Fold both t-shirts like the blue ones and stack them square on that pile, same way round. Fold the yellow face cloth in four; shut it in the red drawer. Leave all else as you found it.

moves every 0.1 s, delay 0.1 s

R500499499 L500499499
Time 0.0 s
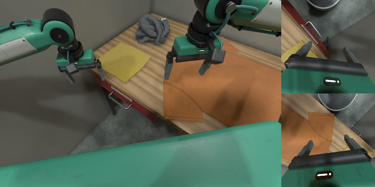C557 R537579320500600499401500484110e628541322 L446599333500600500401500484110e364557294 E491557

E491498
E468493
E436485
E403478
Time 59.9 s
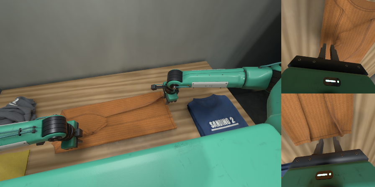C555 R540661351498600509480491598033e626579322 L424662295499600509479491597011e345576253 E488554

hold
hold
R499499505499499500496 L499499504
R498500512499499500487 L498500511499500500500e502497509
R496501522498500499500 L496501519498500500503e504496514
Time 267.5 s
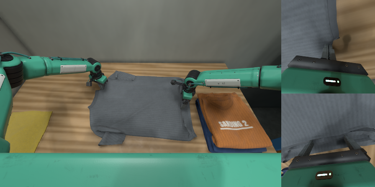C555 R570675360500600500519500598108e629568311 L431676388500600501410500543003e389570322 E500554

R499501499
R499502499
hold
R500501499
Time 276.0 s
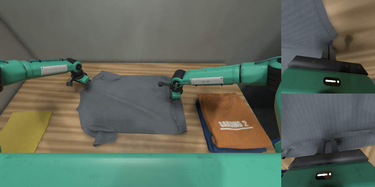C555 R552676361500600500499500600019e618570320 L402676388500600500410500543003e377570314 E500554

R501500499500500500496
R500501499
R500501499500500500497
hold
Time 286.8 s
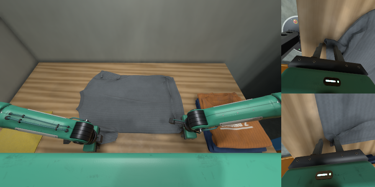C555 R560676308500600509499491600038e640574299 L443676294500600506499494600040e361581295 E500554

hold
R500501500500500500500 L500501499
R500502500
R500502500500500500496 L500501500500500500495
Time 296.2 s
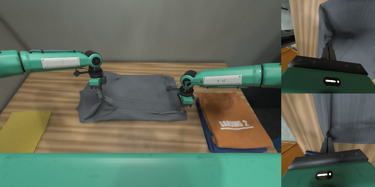C555 R560665335500593463499537593003e628566313 L443649354501592461499539592003e379563317 E500554

R500506509492500499500 L500523523493500500500
R500508508492500500500e483509511 L500525520493500500500e533520517
R500509506492500500500e482510511 L500527516493500500500
R500508504493500500500 L500527511494501501500
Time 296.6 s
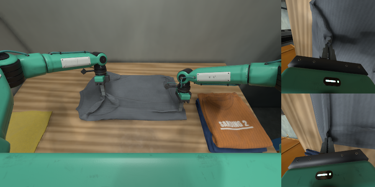C555 R560669339500587451499549587003e621570317 L443661364501587450499550587003e392573323 E500554

R500508502493500500500 L500525507495500501500
R500506501495500500500 L500519504495500500500
R500505500496500500500 L500516501496500500500
L500510499498500500500
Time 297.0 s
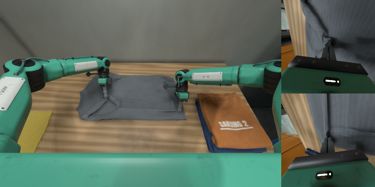C555 R560673340500583444499556583003e617574319 L443671366501582443499557582003e402581326 E500554

R500501499499500500500 L500506499
hold
hold
hold
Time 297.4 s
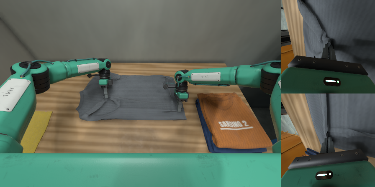C555 R560673340500582443499557582003e617575319 L443673366501582443499557582003e403582326 E500554

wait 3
L499499500
R500499500 L499500501
R500499501502500499500 L498501504502500500500
R499500501503500499500 L498501506503500501500
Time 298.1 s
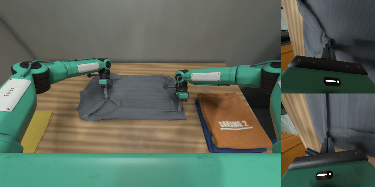C555 R560673341500582443499557582003e616575319 L443673367501582443499557582003e403583326 E500554

R499500501503500500500 L498500506503500501500
R500499501504500500504 L499501505504500500510
R500499501505500500500 L499501503505500500504
R500500501506500500511 L499500501506500500509
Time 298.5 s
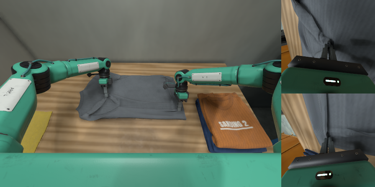C555 R560673341500586449499551586004e618573319 L442674370500586449499551586012e403582326 E500554

R500500500507500500500 L499500501507500500500e494494500
R500500500507500500500 L499500501507500500503
R500501501508500500500 L500499501508500500500
R500500502509500500500 L500500501509500500500
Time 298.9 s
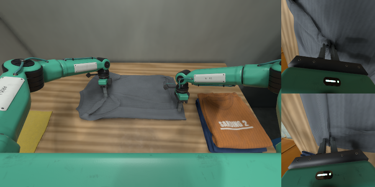C555 R560673342501590457499543590015e620572318 L442674371500590457499543590017e399579325 E500554

R500500503510500500500 L500500503510500499500
R499500505511500500503 L500500505511500499500
R499500506509500500500 L500500506510500500500
R500500506507500500500e499497501 L500500507508500500500
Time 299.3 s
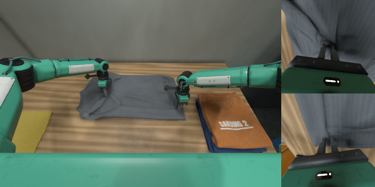C555 R560674345501596473499527596018e624569316 L442674373500596473499527596017e393576323 E500554

R500500507505500500500e498497502 L500500510505500500500
R500500509503500500500e496500503 L499500512
R500500509502500500500 L500500512501500500500
R500499508502500500500 L500499511502500500500
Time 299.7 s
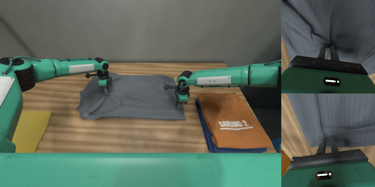C555 R560675349501598478499522598018e623569316 L442675379500597477499523597017e395577324 E500554

R500497506503500500500 L500497508504500500500
R500494505505500500500 L500494507505500500503
R500488504506500500500 L500489505506500500500
R500484503506500500504 L500484504506500500500e495487500
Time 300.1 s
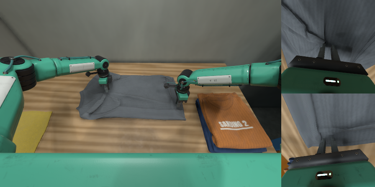C555 R560672351500599484499516599018e624567316 L442672382500599484499516599020e394575323 E500554

R500481503506500500500 L499480503506500500500
R500480503505500500500 L500479503506500500500
R499484501504500500500 L500485500504500500500
R499489501 L500490499502500500503
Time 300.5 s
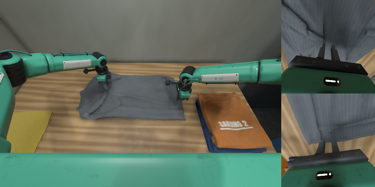C555 R560665353500600492499508600022e627562314 L442665384500600492499508600020e390569323 E500554

R500495500501500500500
L500498500
hold
hold
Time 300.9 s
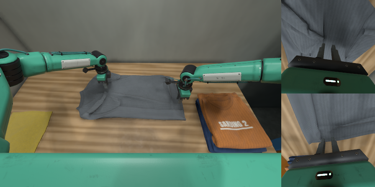C555 R560663353500600493499507600022e627562314 L442664384500600492499508600023e389568322 E500554

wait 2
B503498500
B513491501
B525482502
B534475502
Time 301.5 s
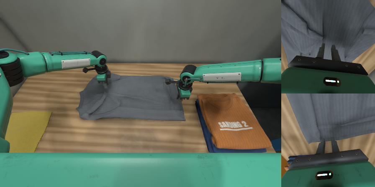C554 R561663354501600493499507600022e630562318 L442663385500600493499507600023e392569326 E500554

B539472502
B538472502
B533476502
B522484502
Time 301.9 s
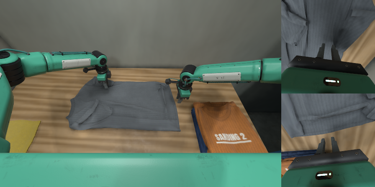C555 R560664353500600492499508600022e627562313 L442664383500600492499508600023e389568322 E500554

B509493501
hold
hold
hold
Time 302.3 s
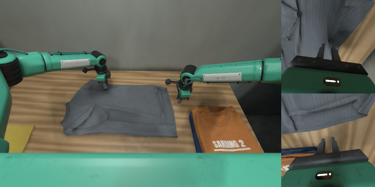C555 R560663353500600493499507600022e628562313 L442663383500600493499507600023e389568322 E500554

L502501502
hold
hold
hold
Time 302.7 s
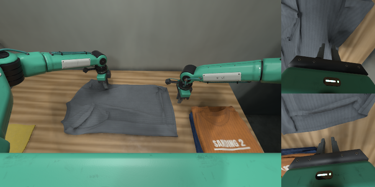C555 R560664353500600493499507600022e627562313 L442664384500600492499508600023e389568322 E500554

hold
hold
R498498503 L497498501
R495497508501500500505 L494497504501500500504
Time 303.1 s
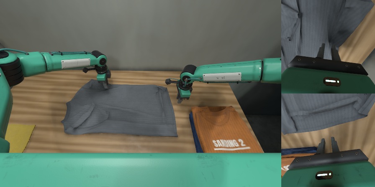C555 R560663353500600493499507600022e628562314 L442664384500600492499508600023e389568323 E500554

R491495515502500500500 L488495508502500500500
R487494521503500500506 L482493510503501500505
R484494526503500500500 L478493512503501500500
R482495529503501500503 L476495513503500500503
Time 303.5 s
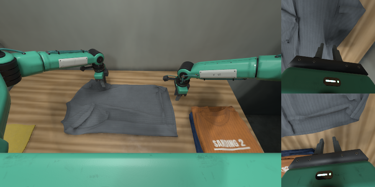C555 R556662360500600495499505600031e623562317 L437662387500600495499505600031e387568321 E500554

R482497530503501500500 L476498512503500500500
R482499530503500500504 L475499511503500500500e495500496
R482501530 L475500510502500500500e497500497
R482502531501500501503 L474502509501500500503
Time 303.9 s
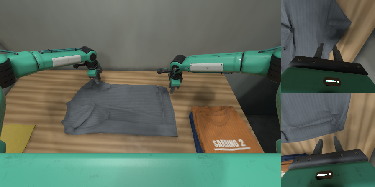C555 R548661375500600499500501600038e611564325 L425661393500600500500500600034e383567319 E500554

R482504530 L476505507
R484505527 L478505506
R489504519 L484504504
R494502510 L491502502
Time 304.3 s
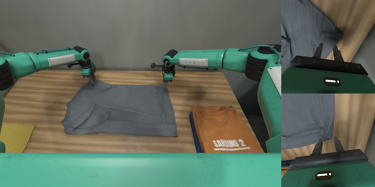C555 R540663388500600499500501600041e600568329 L414663397500600500499500600037e383570317 E500554

R498501504 L497500500
hold
hold
hold
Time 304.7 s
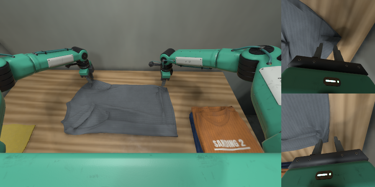C555 R539664390500600500500500600041e598569330 L413664397500600500499500600037e382570318 E500554

R501502499499500500500 L500501499
R503505499 L499504499
R504509499497500500500 L499508499
R505512499496500500497 L500511499
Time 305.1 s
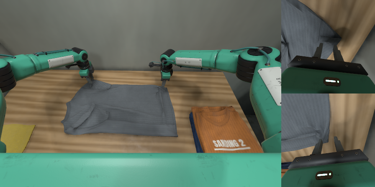C555 R540667390500600497500503600041e597571330 L412666398500600500500500600037e383572318 E500554

R504514499495500500500 L500512499
R503514499495500500500 L500512499
R502512499 L500511499
R501511499 L500510498e509506505
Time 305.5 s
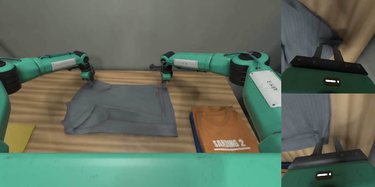C555 R541673390500600491500509600038e593576330 L412672397500600500499500600037e385576318 E500554

R500507499500500500500 L501507498500501500497
R501504499 L501504499
R501502499
hold
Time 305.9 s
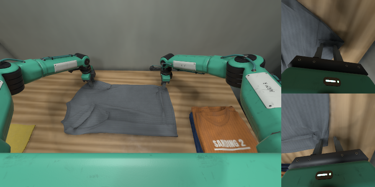C555 R541676390500600490500510600038e592578330 L412675397500600500500500600034e386576319 E500554

hold
hold
L501499499501500500503
hold
hold
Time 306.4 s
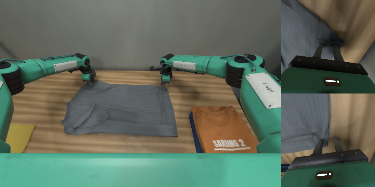C555 R541676390500600490500510600038e592578330 L412675398500600500500500600037e386576319 E500554

L500498499500500500497
hold
R500500498 L500500499
R500501498500500499500
